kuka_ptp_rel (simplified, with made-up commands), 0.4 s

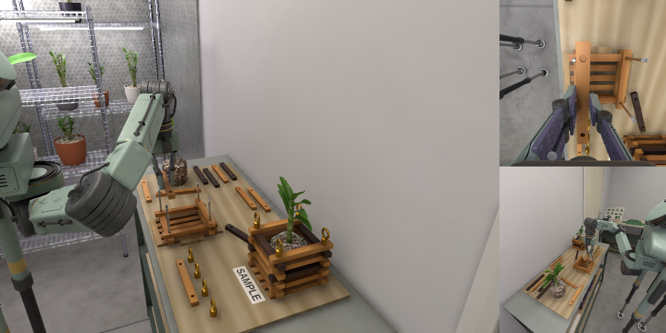R joints 68 110 -54 121 127 -107 -24, 543 3 1000, 1 0 -100, 100 0 1, 17. Torso joints 557. Base. Camera 396 -921 1454, 37 84 -41, 92 -39 2

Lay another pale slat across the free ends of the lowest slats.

PTP_REL {A1 1.26, A2 -1.33, A3 0.20, A4 2.67, A5 -0.22, A6 0.56, A7 0.78}
GRIP(9.4)
